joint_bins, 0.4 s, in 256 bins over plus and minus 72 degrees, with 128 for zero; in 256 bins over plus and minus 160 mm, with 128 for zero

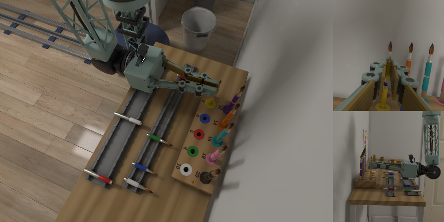R joints -26 69 119 116 99 -7, 575 601 938, 2 100 9, 100 -2 0, 9. Torso joints 164. Camera 882 595 1427, -36 -15 -92, -37 93 -1

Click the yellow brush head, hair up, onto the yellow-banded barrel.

128 130 127 128 128 127 0 128
